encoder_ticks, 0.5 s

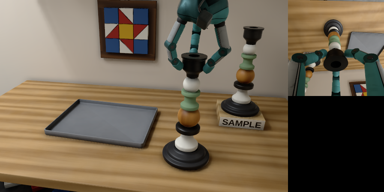R joints 9 60 47 -33 -104 -86, 665 -136 1097, 18 9 -98, 32 93 15, 49, tips 0 -33 152, 28 16 152, -28 16 152. Torso joints 792. Base. Camera 129 -210 1249, 87 30 -40, 33 -94 1
2153,2733,2587,1670,866,1071,49,0,-33,152,28,16,152,-28,16,152,792,0,0,2048

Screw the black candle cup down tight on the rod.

2207,2674,2718,1916,1095,408,49,0,-33,152,29,17,152,-29,17,152,792,0,0,2048
